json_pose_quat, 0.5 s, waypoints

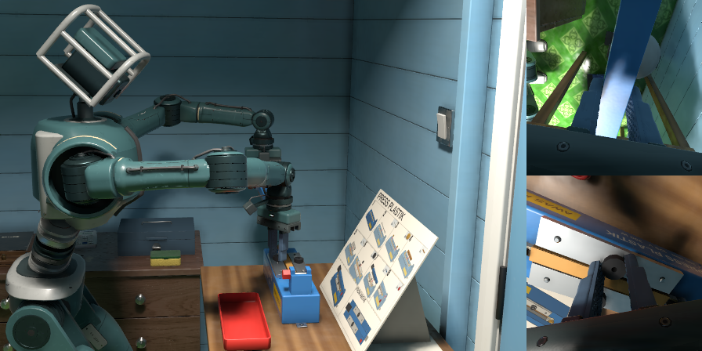R 498 -64 903, 0 0 -100, -59 81 0, 24. L 519 406 972, 0 -1 -100, 100 -1 0, 25. Base. Camera 230 -1763 1477, 13 97 -21, 99 -13 2
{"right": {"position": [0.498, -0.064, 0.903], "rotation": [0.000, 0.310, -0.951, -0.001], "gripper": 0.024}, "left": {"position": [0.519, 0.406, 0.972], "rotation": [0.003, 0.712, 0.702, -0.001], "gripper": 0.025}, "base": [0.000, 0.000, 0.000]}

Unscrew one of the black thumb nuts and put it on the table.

{"right": {"position": [0.493, -0.056, 0.923], "rotation": [0.000, 0.261, -0.965, -0.001], "gripper": 0.000}, "left": {"position": [0.519, 0.406, 0.973], "gripper": 0.000}}
